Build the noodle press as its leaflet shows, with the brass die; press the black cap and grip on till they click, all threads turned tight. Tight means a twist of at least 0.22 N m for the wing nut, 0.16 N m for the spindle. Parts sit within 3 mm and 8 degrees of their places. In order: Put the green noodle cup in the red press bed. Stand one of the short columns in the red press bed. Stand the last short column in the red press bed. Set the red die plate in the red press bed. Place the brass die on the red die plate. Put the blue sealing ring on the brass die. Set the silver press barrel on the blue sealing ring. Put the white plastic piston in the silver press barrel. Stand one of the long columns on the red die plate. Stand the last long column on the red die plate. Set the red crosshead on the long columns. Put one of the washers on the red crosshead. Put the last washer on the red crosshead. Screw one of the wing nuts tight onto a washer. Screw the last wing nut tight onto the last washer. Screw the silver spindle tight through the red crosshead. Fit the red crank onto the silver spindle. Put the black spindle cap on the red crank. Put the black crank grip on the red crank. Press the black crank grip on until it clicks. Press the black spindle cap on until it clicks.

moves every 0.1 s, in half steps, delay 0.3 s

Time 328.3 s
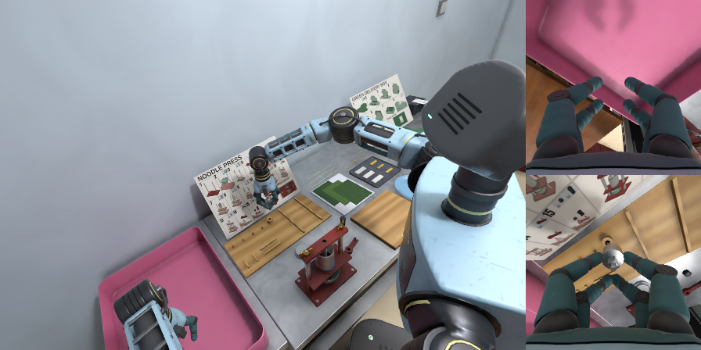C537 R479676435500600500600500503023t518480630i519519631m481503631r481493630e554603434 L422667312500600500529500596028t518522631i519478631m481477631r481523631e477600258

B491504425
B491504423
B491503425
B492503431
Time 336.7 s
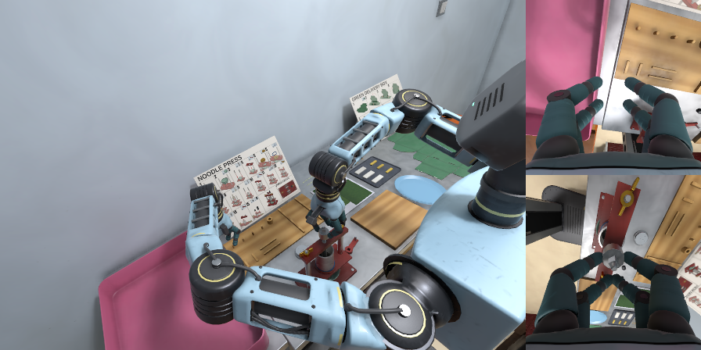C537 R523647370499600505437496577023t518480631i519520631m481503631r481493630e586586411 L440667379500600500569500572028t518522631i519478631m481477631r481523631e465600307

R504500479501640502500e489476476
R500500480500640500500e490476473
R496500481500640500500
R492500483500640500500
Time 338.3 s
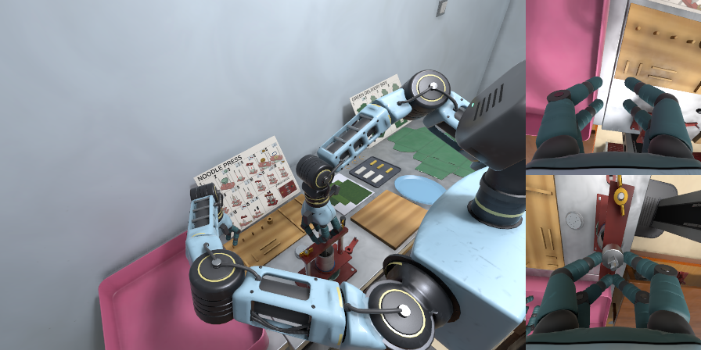C537 R516647365501600495555496417023t518480631i519519631m481503631r481493630e583569394 L440667379500600500569500572028t518522631i519478631m481477631r481523631e465600307

R507500520500640500500
R512500519498640501500
R515500516500634500500
R511500512500596500500
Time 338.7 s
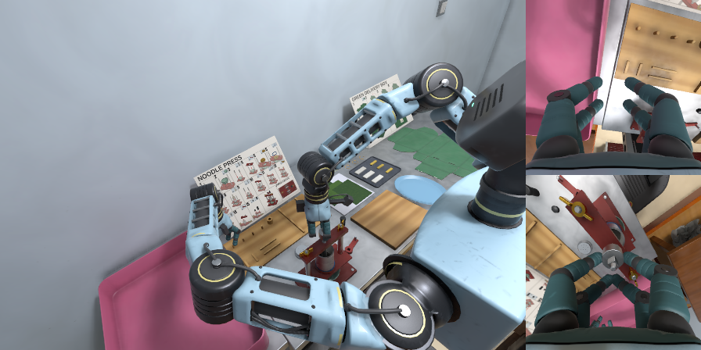C537 R515648368497600496478496403023t518480630i519519631m481503631r481493630e585563388 L440667379500600500569500572028t518522631i519478631m481477631r481523631e465600307

R509498506500552500500
hold
hold
hold
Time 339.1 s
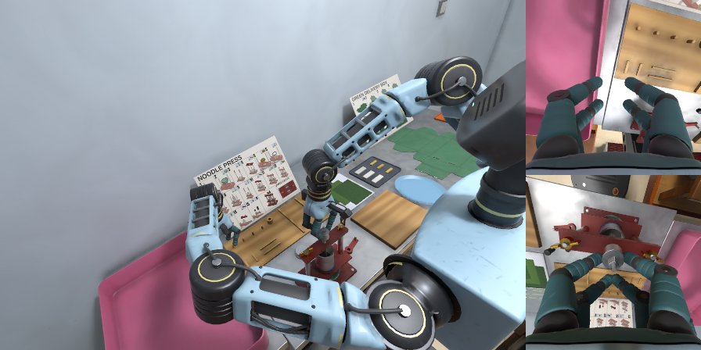C537 R516648370496600499426496433023t518480630i519519631m481503631r481493630e587558382 L440667379500600500569500572028t518522631i519478631m481477631r481523631e465600307

hold
R504500499t500509497i500485494m500485492r500514493
Rt500501500i500501500m500499500r500499500
Rt500498500i500502500m500502500r500498500
Rt500496500i500503500m500504500r500496500
Rt500490500i500508500m500514500r500487500
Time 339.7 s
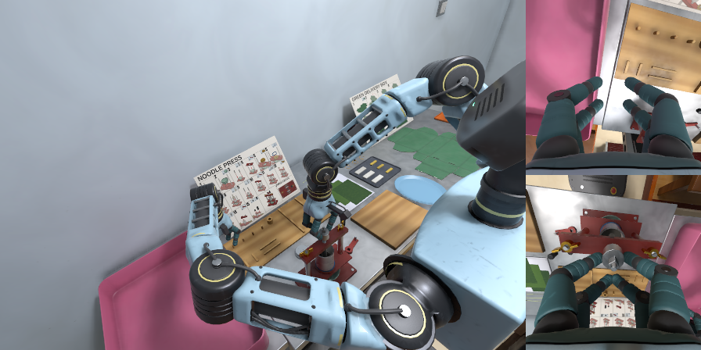C537 R516648370495600499425496434025t518480630i519521631m481504631r481492631e587558382 L440667379500600500569500572028t518522631i519478631m481477631r481523631e465600307

Rt500490501i500509500m500520500r500484500
Rt500497501i500504500
Rt500503500i500499500
R500498497500476500500i500497500
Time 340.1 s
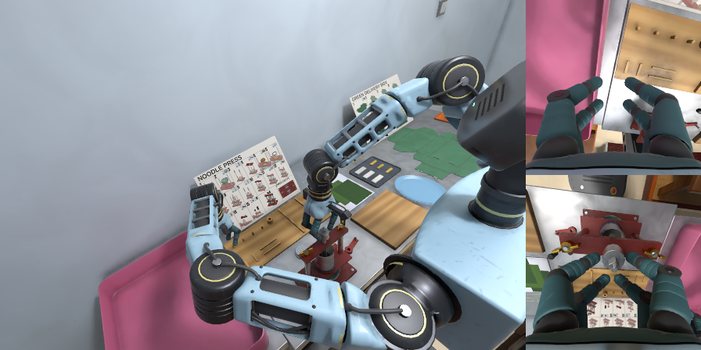C537 R516648370495600498425495434041t518471631i519527631m481515632r481482631e587558382 L440667379500600500569500572028t518522631i519478631m481477631r481523631e465600307

R496498491502434499500
R494498485503392498500
R494496482505370496500
R497496480505362496500
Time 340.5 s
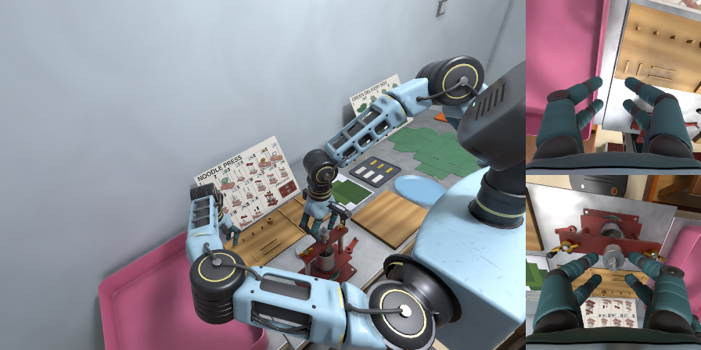C537 R516648370496600498434496425037t518474631i519527631m481525631r481474631e587559383 L441667379500600500569500572028t518522631i519478631m481477631r481523631e465600307

R502496479503360498500
R506498478504360499500
R510498480503360500500
R514498482501360502500
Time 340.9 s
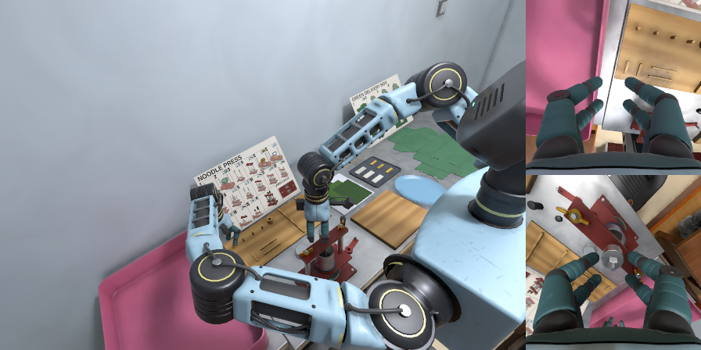C537 R515647367500600499505499400037t518474631i519526631m481525631r481474631e584565389 L440667379500600500569500572028t518522631i519478631m481477631r481523631e465600307

R518498484500360500500
R522500486500360500500e502526533
R523500490500360500500e504526532
R525500496500360500500e505526534
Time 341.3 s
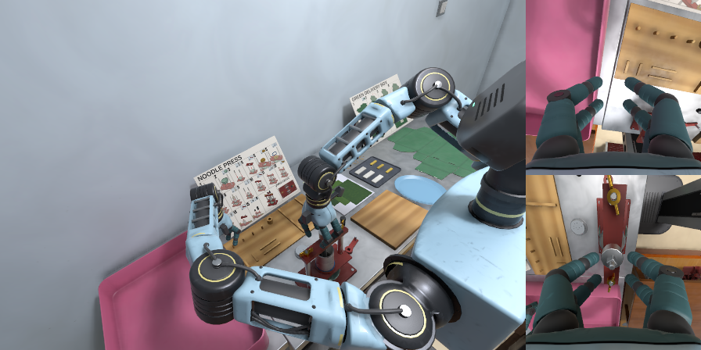C537 R517647363500600500576500435037t518474631i519526631m481525631r481474631e583569395 L440667379500600500569500572028t518522631i519478631m481477631r481523631e465600307

R526498501500360500500
R526498505500358500500
R523500508500358500500
R521500512500360500500
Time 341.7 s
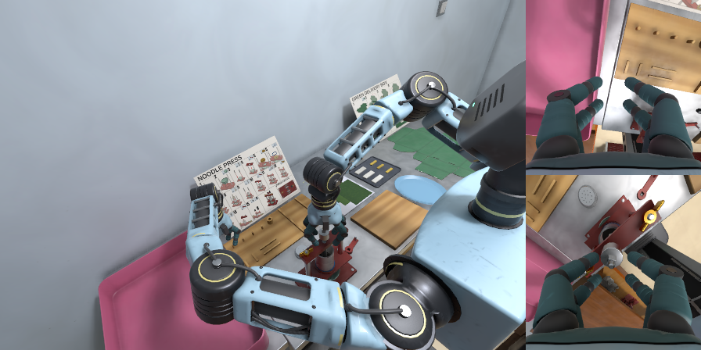C537 R520647362500600500599500510037t518474631i519526631m481526631r481474631e584573400 L440666379500600500569500572028t518522631i519478631m481477631r481523631e465600307

R518500517500360500500
R514498519500360500500e509532528
R510500520500360500500e506530525
R506500521500360500500e504530522
